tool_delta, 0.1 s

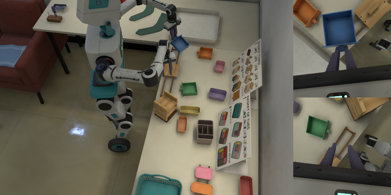R 41 1489 1251, 7 99 -8, -97 5 -22, 41. L 111 1502 1622, 10 99 -3, -79 7 -62, 17. Base. Camera 2470, -6 81 58, 100 7 0

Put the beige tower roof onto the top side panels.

R447478521499496516500 L441500496493493520483 B500500500
